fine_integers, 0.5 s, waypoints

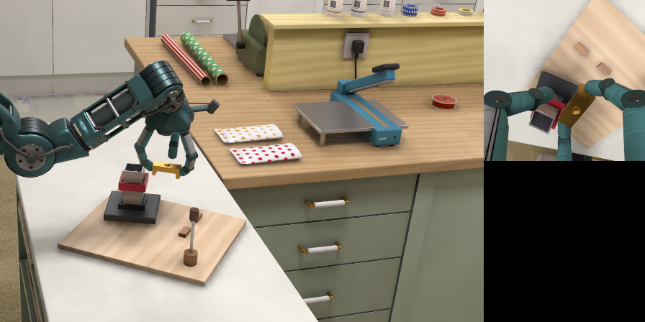R 569 195 152, 4 19 -98, -25 -95 -20, 51, tips 0 -24 148, 33 19 152, -34 20 152. Base. Camera 524 -1317 877, 12 90 -43, 99 -9 9
56938,19514,15160,-29180,3702,-268,5134,0,-2391,14837,3331,1923,15225,-3424,1977,15214,0,0,0

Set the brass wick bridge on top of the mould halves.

50065,23939,15235,-29425,1539,-79,3644,0,-2344,14792,1457,796,14596,-1505,924,14573,1,0,0
